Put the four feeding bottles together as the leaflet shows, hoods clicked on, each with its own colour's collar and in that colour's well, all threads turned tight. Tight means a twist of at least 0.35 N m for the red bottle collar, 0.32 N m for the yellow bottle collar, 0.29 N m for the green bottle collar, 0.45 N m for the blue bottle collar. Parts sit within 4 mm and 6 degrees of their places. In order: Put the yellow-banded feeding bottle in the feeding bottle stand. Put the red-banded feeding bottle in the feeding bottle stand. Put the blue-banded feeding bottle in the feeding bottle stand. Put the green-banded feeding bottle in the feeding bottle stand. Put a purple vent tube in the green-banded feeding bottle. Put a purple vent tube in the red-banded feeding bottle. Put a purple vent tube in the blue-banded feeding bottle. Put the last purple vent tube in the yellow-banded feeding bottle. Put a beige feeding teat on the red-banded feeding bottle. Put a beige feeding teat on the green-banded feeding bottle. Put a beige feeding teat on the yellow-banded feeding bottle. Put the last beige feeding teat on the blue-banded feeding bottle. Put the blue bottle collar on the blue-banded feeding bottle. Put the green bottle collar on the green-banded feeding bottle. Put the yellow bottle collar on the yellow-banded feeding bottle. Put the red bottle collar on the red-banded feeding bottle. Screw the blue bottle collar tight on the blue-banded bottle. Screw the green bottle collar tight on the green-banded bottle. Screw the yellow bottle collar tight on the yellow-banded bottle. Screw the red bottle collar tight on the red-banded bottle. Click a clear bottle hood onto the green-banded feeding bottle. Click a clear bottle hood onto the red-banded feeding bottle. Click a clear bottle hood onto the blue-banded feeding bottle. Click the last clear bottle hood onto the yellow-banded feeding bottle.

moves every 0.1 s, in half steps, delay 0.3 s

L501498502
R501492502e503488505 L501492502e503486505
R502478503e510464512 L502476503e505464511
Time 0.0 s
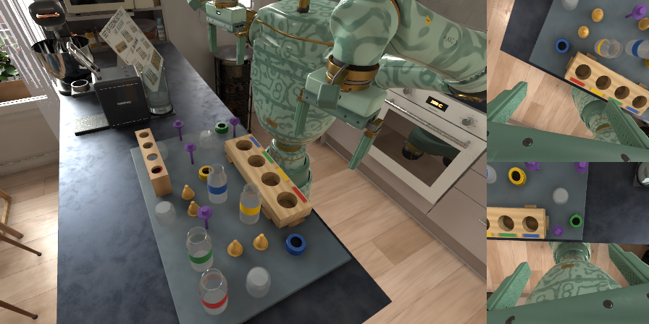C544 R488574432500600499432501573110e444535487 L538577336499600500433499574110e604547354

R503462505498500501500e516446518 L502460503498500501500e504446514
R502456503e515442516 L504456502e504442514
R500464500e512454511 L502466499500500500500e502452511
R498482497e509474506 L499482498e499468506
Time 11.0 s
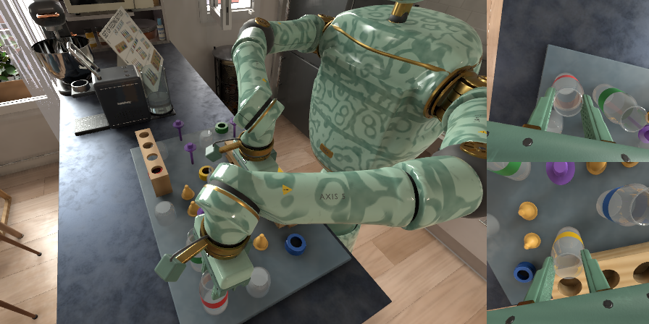C544 R507618342501600499454501589037e508556414 L488617291482598492454499589036e570559300

R522420536
R536442561
R546470580e458474568
R553494589 Le499492502
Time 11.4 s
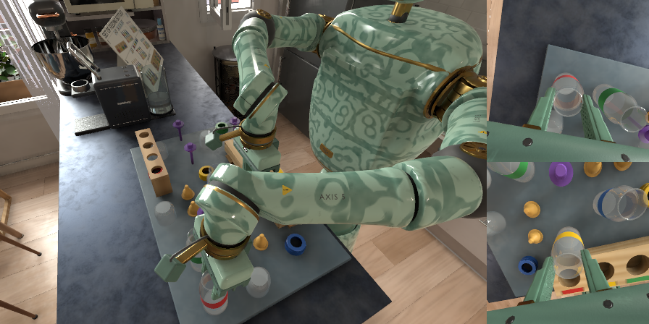C544 R508609343501600499454501589037e508550415 L488617291482598492454499589036e570559300

R550508585
R538518565
R525524543
R512518520
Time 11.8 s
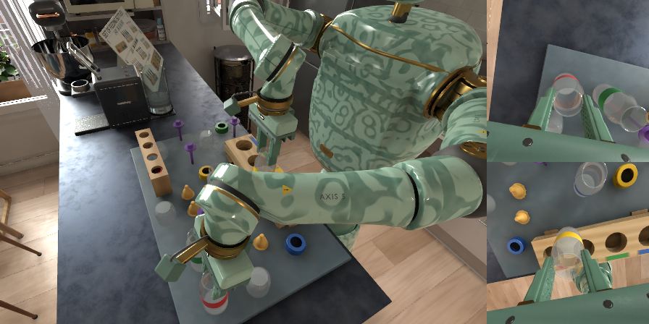C544 R516601357500600498454502589037e500543428 L488617291482598492454499589036e570558300

R505508507501500498500
hold
L502498501
hold
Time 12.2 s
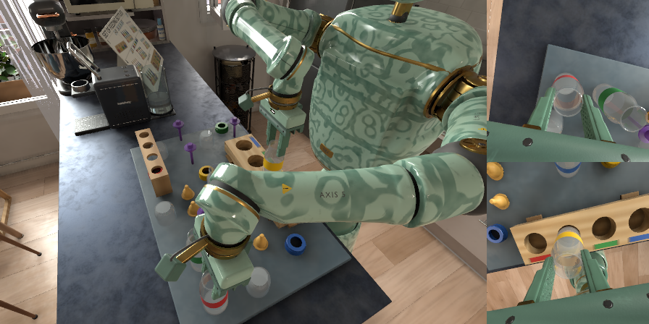C544 R522605367500600499454501589037e496544434 L488617291482598492454499589036e570558301

R502504501
R501510503
R501518503
R502524501499500502500
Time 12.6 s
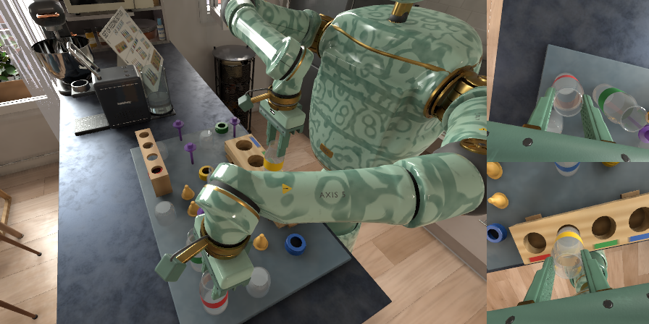C544 R522605367501600499454501589037e496545434 L488617291482598492454499589036e570558301

R502534501
R502540501
R502534501
R501522503
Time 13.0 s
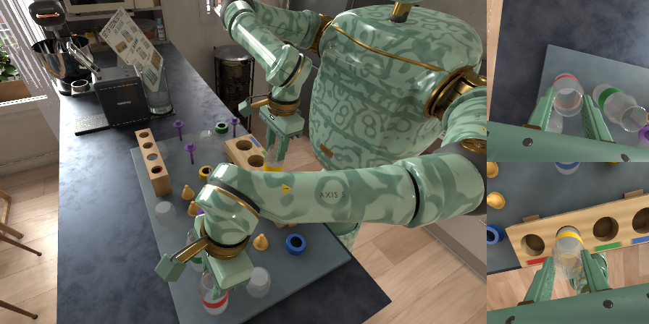C544 R522609367500600499454501589037e496547434 L488617291482598492454499589036e570558301

R501510503
hold
hold
R500500500500500500513
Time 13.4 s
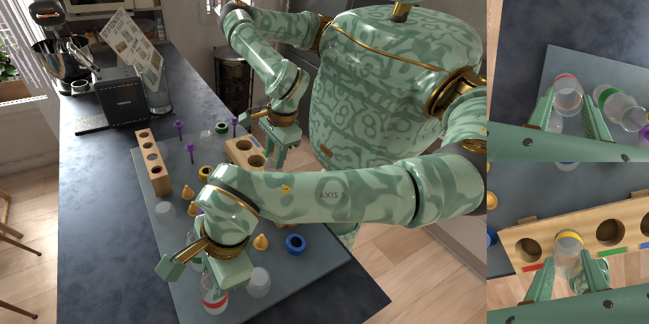C544 R522616367500600498454501589037e495550434 L488617291482598492454499589036e570558301

hold
hold
hold
R500484500 L502484501
R498456499 L503456504
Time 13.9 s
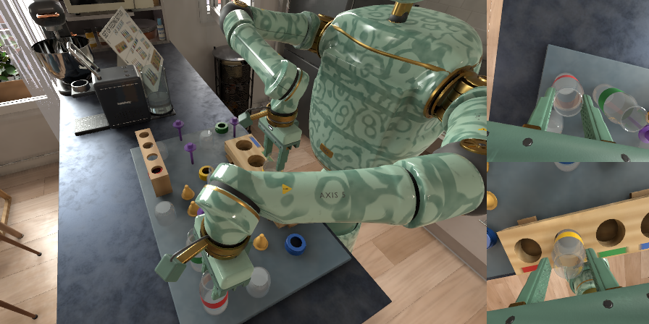C544 R522616367500600498454502589050e495551434 L488617291482598492454499589036e570558301

R479438493 L513434518
R444438486 L531426544
R413458477500500500504 L548440568
R397484473 L560464583
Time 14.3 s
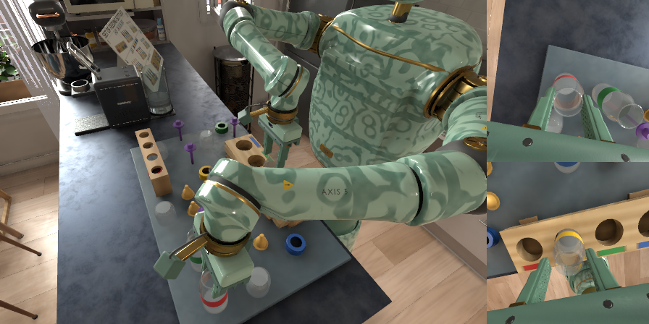C544 R522612367500600498454502589050e495548434 L488614291482598492454499589036e570556301

R391506470502500501500 L565484591
R393518471 L568492594
R408524477 L568496594e529464497
R433528485 L569498597e525466500
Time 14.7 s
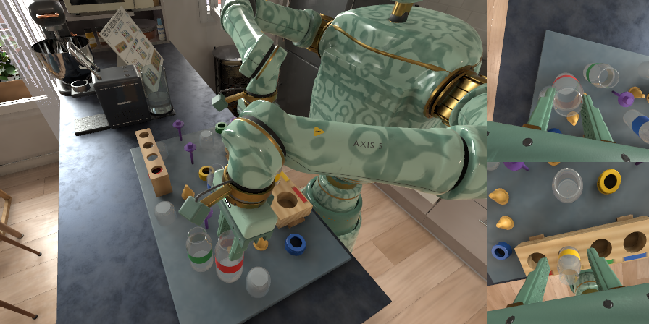C544 R506604363501600498453502588054e496544435 L497602304482598491454499589036e578547297

R460522490498500504500 L569496597
R484512496 L569494597
L567498596
L566502593500502500500
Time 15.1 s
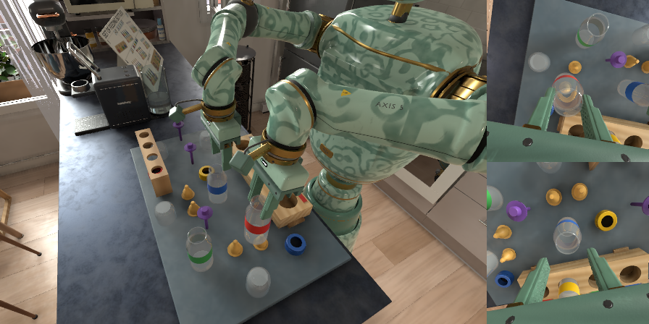C544 R487608358502600500454501589054e498548429 L511601323482598491454499589036e585540295

L558510580
L542520558
L524520533
L510512515
